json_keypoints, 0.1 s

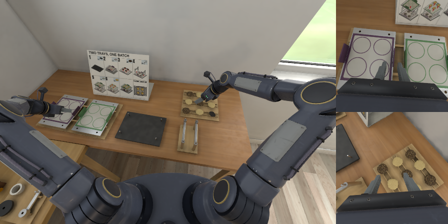R 582 -200 135, 31 39 -87, 78 -63 0, 65. L 535 599 93, 53 -12 -84, -21 -98 0, 30. Base. Camera 47 0 718, 60 -1 -80, -1 -100 0
{"right": {"points": [544.2, -246.6, 238.7, 549.1, -173.5, 134.7, 614.6, -226.8, 134.6]}, "left": {"points": [471.0, 612.5, 193.7, 529.3, 574.0, 92.9, 540.0, 623.2, 92.9]}, "base": [0.0, 0.0, 0.000]}

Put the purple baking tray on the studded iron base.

{"right": {"points": [544.6, -246.4, 238.5, 549.4, -173.4, 134.4, 615.0, -226.8, 134.3]}, "left": {"points": [489.1, 603.0, 170.6, 547.2, 564.4, 69.8, 558.0, 613.5, 69.7]}, "base": [0.1, -0.1, 0.000]}
